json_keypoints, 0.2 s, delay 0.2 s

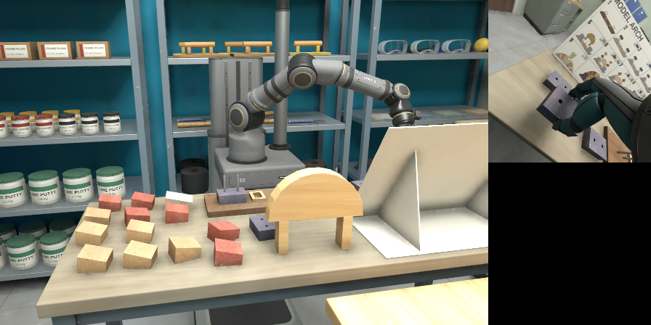R 363 460 73, 0 0 -100, 100 -1 0, 44, tips 12 10 105, 18 66 105, 3 67 105. Base. Camera 1356 -249 423, -94 17 -30, 18 98 -1
{"arm": {"points": [362.7, 460.0, 193.4, 330.7, 460.1, 73.3, 394.9, 459.3, 73.4], "thumb": [12.5, 9.6, 104.8], "index": [17.8, 66.0, 105.4], "middle": [3.4, 66.7, 104.9]}, "base": [0.0, 0.0, 0.000]}

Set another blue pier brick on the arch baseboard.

{"arm": {"points": [381.0, 363.5, 222.5, 356.3, 363.5, 102.5, 406.1, 362.8, 102.6], "thumb": [14.6, 37.8, 98.6], "index": [17.0, 45.7, 101.3], "middle": [3.6, 57.6, 102.9]}, "base": [0.0, 0.1, 0.000]}
